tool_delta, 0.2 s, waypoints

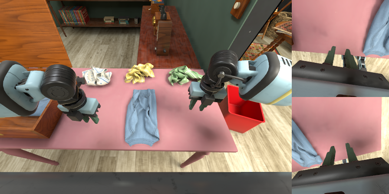R 212 421 275, -2 100 -1, 99 2 -13, 32. L -215 425 218, 2 100 1, 99 -2 -13, 30. Base. Head 0 52. Camera 535, 0 79 62, 100 0 0

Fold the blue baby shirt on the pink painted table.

R490495501501499514500 L499505501499501514500 B500500500
